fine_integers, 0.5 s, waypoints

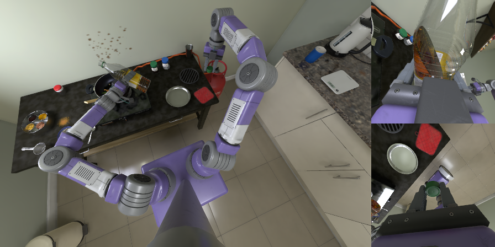R 463 -363 389, -12 10 -99, -64 -76 0, 36. L 641 61 330, 67 -73 -14, -30 -43 85, 76. Camera 23 -23 916, 34 -15 -93, -40 -92 0
46330,-36265,38917,-28917,10564,2249,3563,64053,6070,32973,17950,1806,9383,7624

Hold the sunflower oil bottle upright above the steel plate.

46269,-36269,38962,-28913,10567,2235,2815,63992,6068,33147,17906,1834,9362,7035
